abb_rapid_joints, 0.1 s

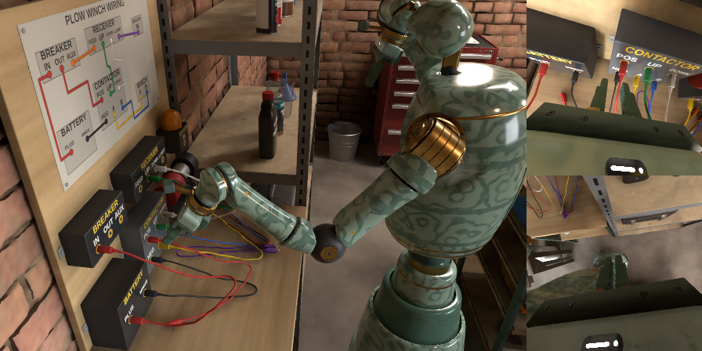R joints 131 36 -66 135 -98 118 -133, 264 -105 418, 32 12 -94, 35 -94 0, 6. L joints 39 20 14 91 44 -107 34, 602 469 159, 61 19 -77, 29 -96 0, 23. Torso joints 355. Base. Camera 64 1118 794, 35 -79 -50, -92 -40 0
T_ROB_R: MoveAbsJ [131.1,36.1,-66.5,135.5,-98.3,117.9,-133.3], vmax, fine, tool0;
T_ROB_R: g_MoveTo 6.1;
T_ROB_L: MoveAbsJ [39.3,19.9,14.2,90.8,43.9,-106.8,34.1], vmax, fine, tool0;
T_ROB_L: g_MoveTo 23.3;
Set_torso [354.6];
Set_base [0.0,0.0,0.0];

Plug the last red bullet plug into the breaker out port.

T_ROB_R: g_MoveTo 8.1;
T_ROB_L: MoveAbsJ [33.3,20.0,18.3,96.3,41.9,-107.8,38.0], vmax, fine, tool0;
Set_base [0.1,0.1,0.0];
